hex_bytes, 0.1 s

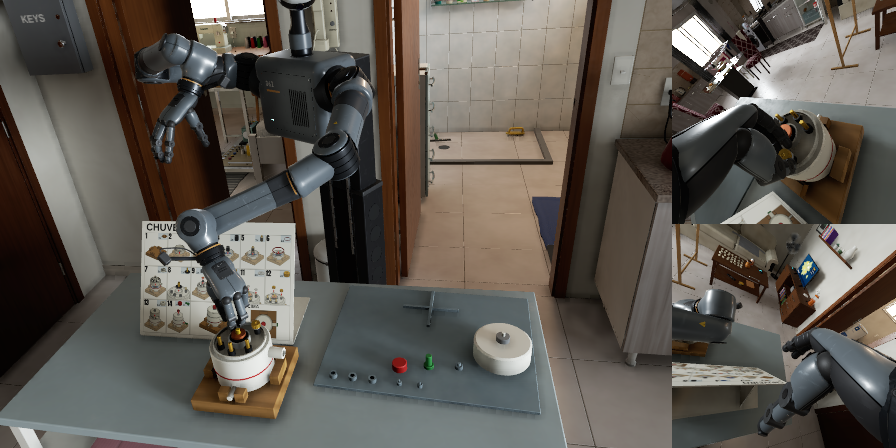R -410 426 1218, 0 100 0, -67 0 -74, 96, tips 17 -13 122, 29 106 123, 6 107 125, -18 107 121. L -298 719 908, -2 100 1, -67 -2 74, 15, tips 17 -30 123, 25 -62 124, 6 -63 124, -13 -41 58. Camera 1717, -4 48 88, 100 8 0

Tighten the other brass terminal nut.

8008008008008008000008008008008008008008008008008008008007F78018057F87F95CBD8B7F982781480380880F800825801801813870
